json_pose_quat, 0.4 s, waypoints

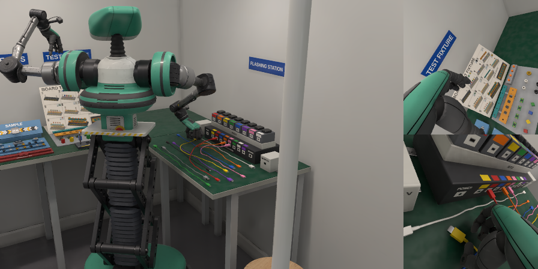R 460 -268 7, 0 0 -100, -27 -96 0, 9, tips 17 30 106, 18 64 108, 6 43 74, -10 40 66, -22 39 60. L 371 467 510, 0 0 -100, -100 0 0, 96, tips 15 12 123, 21 -106 124, 4 -106 125, -13 -107 122, -28 -104 102. Base. Camera -1636 -569 763, 94 12 -32, 12 -99 0
{"right": {"position": [0.460, -0.268, 0.007], "rotation": [0.000, -0.990, 0.138, 0.001], "gripper": 0.009, "thumb": [0.017, 0.030, 0.106], "index": [0.018, 0.064, 0.108], "middle": [0.006, 0.043, 0.074], "ring": [-0.010, 0.040, 0.066], "little": [-0.022, 0.039, 0.060]}, "left": {"position": [0.371, 0.467, 0.510], "rotation": [0.001, 0.707, -0.707, -0.001], "gripper": 0.096, "thumb": [0.015, 0.012, 0.123], "index": [0.021, -0.106, 0.124], "middle": [0.004, -0.106, 0.125], "ring": [-0.013, -0.107, 0.122], "little": [-0.028, -0.104, 0.102]}, "base": [0.000, 0.000, 0.000]}

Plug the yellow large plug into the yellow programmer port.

{"right": {"position": [0.462, -0.266, -0.007], "rotation": [0.000, -0.986, 0.169, 0.002], "thumb": [0.017, 0.029, 0.107], "index": [0.017, 0.065, 0.108], "little": [-0.021, 0.039, 0.059]}}
